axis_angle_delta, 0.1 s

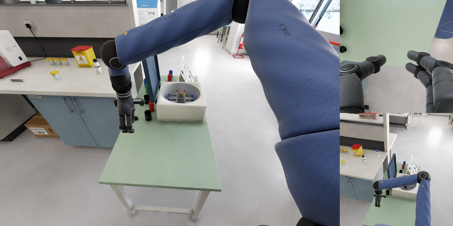R 660 86 245, 2 4 -100, -98 19 -1, 44, tips 0 -34 176, 15 32 178, -15 32 178. Base. Head -11 40. Camera 140 -20 738, 75 -14 -65, -19 -98 0

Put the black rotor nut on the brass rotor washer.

position: 3.5 0.2 -1.6; rotation: -0.17 -0.23 0.96 3.7; gripper: 4.4; thumb: 0.0 0.0 0.0; index: 0.0 0.0 0.0; middle: 0.0 0.0 0.0
base: 0.0 0.0 0.0
head: 0.2 0.0
